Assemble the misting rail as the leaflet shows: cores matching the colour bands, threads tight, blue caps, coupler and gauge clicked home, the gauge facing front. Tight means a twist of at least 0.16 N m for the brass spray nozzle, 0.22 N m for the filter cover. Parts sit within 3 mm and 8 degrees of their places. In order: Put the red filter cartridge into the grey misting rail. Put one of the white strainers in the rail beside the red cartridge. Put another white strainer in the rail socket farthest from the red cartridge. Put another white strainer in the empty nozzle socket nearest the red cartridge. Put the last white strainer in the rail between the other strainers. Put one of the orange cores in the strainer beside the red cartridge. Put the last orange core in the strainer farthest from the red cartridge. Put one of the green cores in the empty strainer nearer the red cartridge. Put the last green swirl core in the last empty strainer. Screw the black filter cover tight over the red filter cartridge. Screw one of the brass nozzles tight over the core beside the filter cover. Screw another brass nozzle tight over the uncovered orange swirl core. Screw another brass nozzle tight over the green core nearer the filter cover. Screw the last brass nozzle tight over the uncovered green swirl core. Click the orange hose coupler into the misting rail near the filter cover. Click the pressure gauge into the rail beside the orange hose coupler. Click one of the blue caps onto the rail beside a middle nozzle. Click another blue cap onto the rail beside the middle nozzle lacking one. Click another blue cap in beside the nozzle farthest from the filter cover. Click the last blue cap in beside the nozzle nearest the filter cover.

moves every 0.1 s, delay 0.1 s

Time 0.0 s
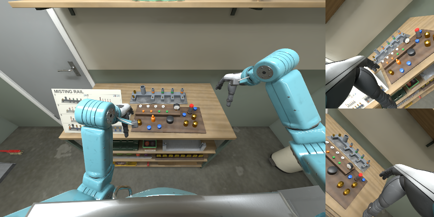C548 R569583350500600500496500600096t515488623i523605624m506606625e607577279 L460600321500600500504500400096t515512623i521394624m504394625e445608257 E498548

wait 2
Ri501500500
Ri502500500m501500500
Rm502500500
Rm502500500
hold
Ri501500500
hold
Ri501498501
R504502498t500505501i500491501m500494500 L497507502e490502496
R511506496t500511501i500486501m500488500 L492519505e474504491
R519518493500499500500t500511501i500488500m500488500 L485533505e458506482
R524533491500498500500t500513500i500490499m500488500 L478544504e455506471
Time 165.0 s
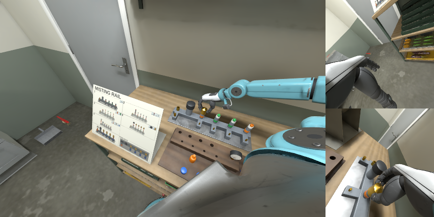C545 R561616367501600500434501575026t515527624i524568626m506568625e617534300 L399670205500600500550500413096t515512623i521394624m504394625e434573137 E470546

R500500500500526501500t502520494i498490497m500489496
R500500500500531500500t503521494
R500500500500537500500t503523492i499488496m500488495
R500500500500541500500t503523493
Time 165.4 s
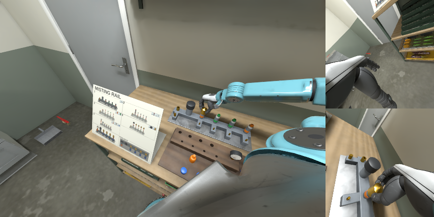C545 R561616367500600500464500593026t515527624i524567625m506568625e617534299 L399670205500600500550500413096t515512623i521394624m504394625e434573137 E470546

R500500500500547500500
R500500501500552500500
R500500501500554500500
R500500500500555499500
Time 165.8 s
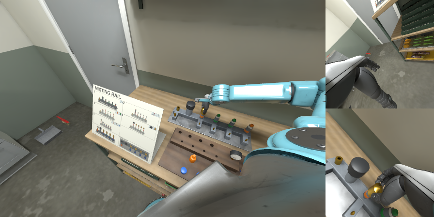C545 R561616367499600500538500593025t515527624i525567625m506567625e612541306 L399670205500600500550500413096t515512623i521394624m504394625e434573137 E470546

R500500500499555499500e468524532
R500500500499554499500
R500500500499554499500
R500500500499555499500
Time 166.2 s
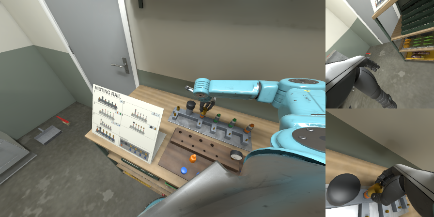C545 R561616367499600500592500539025t515526624i524567625m506567625e600551319 L399669205500600500550500413096t515512623i521394624m504394625e435573136 E470546

R500500500499555499500e469507520
R500500499500549499500e476494517
R500499499500530500500
R500499499500511500500
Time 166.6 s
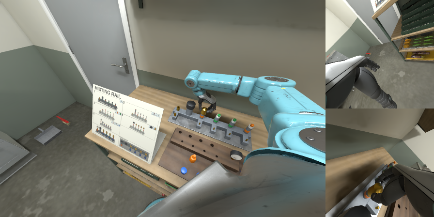C546 R561616367500600500595500468025t516527624i525567625m506567625e588554327 L399669205500600500550500413096t515512623i521394624m504394625e434573136 E470546

hold
hold
Rt501517495i498492498m500492497
R500500499500498500500t500505499i499498499m500498499
R500500499500496500500t500499500i500501500m500501500
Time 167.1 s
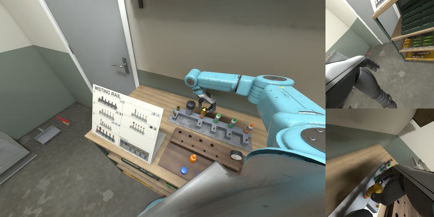C546 R561616367500600500593500464026t516526624i524567625m506567625e587553327 L399669205500600500550500413096t515512623i521394624m504394625e434573136 E470546

R500499499500491500500t500499500i500501500m500501500
R500500500500473500500t500498500i500502500m500502500
R500500500500455500500t499498500i500502500m500503500
R500500500500445500500t499495500i500505500m500505500
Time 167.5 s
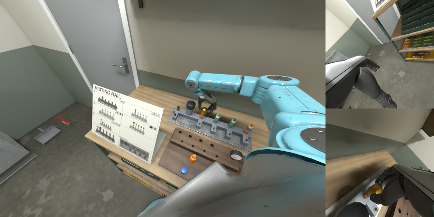C545 R561616367500600500600500491030t516524625i524569625m506569625e589552326 L399669205500600500550500413096t515512623i521394624m504394625e434573136 E470546

R500500500500443500500i500504500
R500500500500443500500
R500500499500444500500
R500500499500444501500
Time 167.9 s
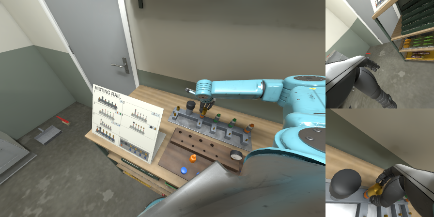C545 R561616367500600500574500567039t515520625i524574625m506574625e602548318 L399669205500600500550500413096t515512623i521394624m504394625e434573136 E470546

R500499500500443501500
R501499500500443501500
R501500500500445501500
R501500501500454501500
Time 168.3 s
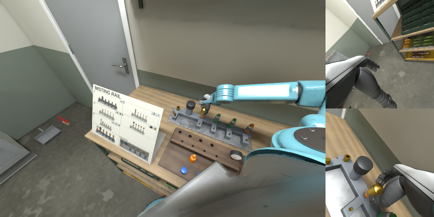C545 R561616366501600499501501600039t515519625i524574625m506574625e614539304 L399669205500600500550500413096t515512623i521394624m504394625e434573136 E470546

R501500501500464501500m501500500
R501500501500469501500
R501499501500471501500
R501499502500472500500t500501500
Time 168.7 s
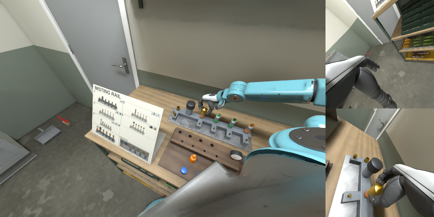C545 R561616366500600499450501587039t515519625i524574625m507574625e617535299 L399669205500600500550500413096t515512623i521394624m504394625e434573136 E470546

R501500501500473500500
R500500500500474500500
R499499501500475501500
R499500500500483501500
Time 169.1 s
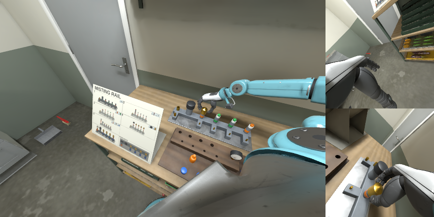C545 R562616367501600500421501562039t515520625i524574625m507574625e617535300 L399669205500600500550500413096t515512623i521394624m504394625e434573136 E470546

R499500500
hold
hold
Rt500503500i499498500m500498500
Rt500505500i499496500m500495500
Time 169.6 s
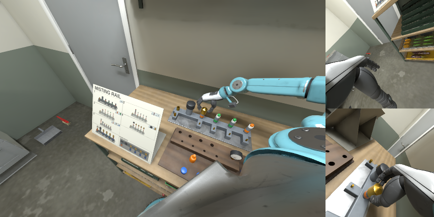C545 R561616367500600500415500553039t515520625i524574625m507574625e616537301 L399669205500600500550500413096t515512623i521394624m504394625e434573136 E470546

R500500500500501500500t500505500
Rt500505500i500496500m500495500
R500500500500501500500t499500500i500496500m500495500
R500500500500503500500i500496500m499500500
